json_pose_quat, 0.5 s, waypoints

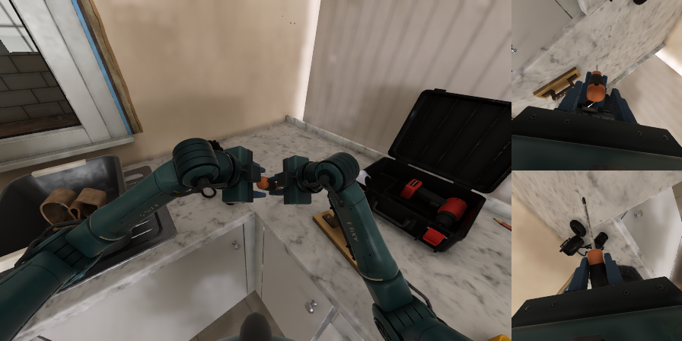R 519 -52 187, 58 48 -66, -75 1 -66, 28. L 480 -11 233, 57 -50 -65, 76 1 65, 52. Base. Head 0 35. Camera 118 0 528, 81 0 -58, 0 -100 0
{"right": {"position": [0.519, -0.052, 0.187], "rotation": [0.405, -0.699, 0.584, -0.077], "gripper": 0.028}, "left": {"position": [0.480, -0.011, 0.233], "rotation": [0.412, 0.699, 0.581, 0.064], "gripper": 0.052}, "base": [0.000, 0.000, 0.000], "head": [0.000, 0.619]}

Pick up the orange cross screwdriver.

{"right": {"position": [0.519, -0.052, 0.188], "rotation": [0.406, -0.700, 0.583, -0.077], "gripper": 0.000}, "left": {"position": [0.501, -0.030, 0.208], "rotation": [0.413, 0.698, 0.582, 0.065]}, "head": [0.003, 0.618]}
